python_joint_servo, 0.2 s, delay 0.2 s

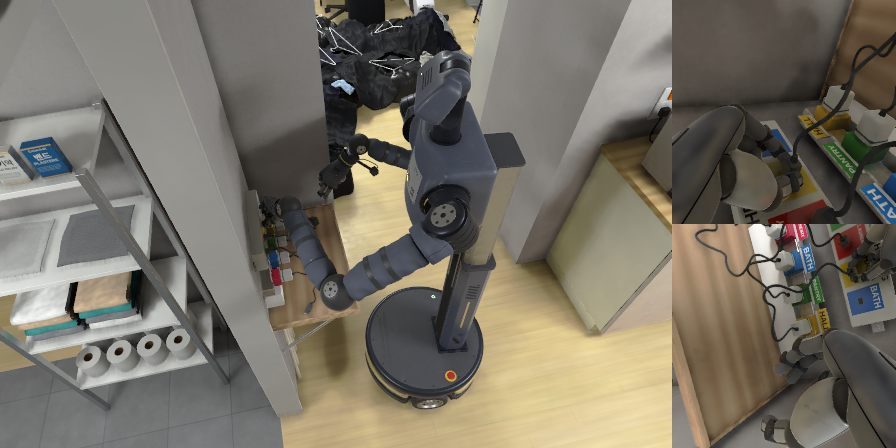R joints -22 12 12 140 28 -78 -47, 365 -267 165, 25 -27 -93, 73 68 0, 42, tips 15 18 124, 24 76 126, 6 75 125, -10 40 66, -21 39 60. L joints 60 14 -74 89 44 -52 -34, 583 -92 223, 62 3 -79, 6 100 8, 1, tips 19 -37 124, 15 -62 126, 7 -45 63, -10 -43 56, -22 -42 51. Torso joints 846. Base. Camera 331 887 1385, 1 -63 -78, -100 5 -6
right.servo_j([-0.380, 0.203, 0.213, 2.436, 0.486, -1.366, -0.827])
right.gripper.move(0.042)
right.move_thumb(0.015, 0.018, 0.124)
right.move_index(0.024, 0.076, 0.126)
right.move_middle(0.006, 0.075, 0.125)
right.move_ring(-0.010, 0.040, 0.066)
right.move_little(-0.021, 0.039, 0.060)
left.servo_j([1.049, 0.247, -1.295, 1.555, 0.769, -0.902, -0.585])
left.gripper.move(0.001)
left.move_thumb(0.019, -0.037, 0.124)
left.move_index(0.015, -0.062, 0.126)
left.move_middle(0.007, -0.045, 0.063)
left.move_ring(-0.010, -0.043, 0.056)
left.move_little(-0.022, -0.042, 0.051)
torso.move(0.846)
base.move(0.000, 0.000, 0.000)

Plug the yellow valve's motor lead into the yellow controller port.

right.move_middle(0.006, 0.074, 0.125)
right.move_little(-0.021, 0.040, 0.059)
left.servo_j([1.048, 0.247, -1.295, 1.558, 0.767, -0.905, -0.582])
left.gripper.move(0.003)
left.move_thumb(0.018, -0.035, 0.124)
left.move_index(0.015, -0.065, 0.126)
left.move_middle(0.007, -0.045, 0.062)
left.move_ring(-0.010, -0.044, 0.055)
left.move_little(-0.021, -0.041, 0.051)
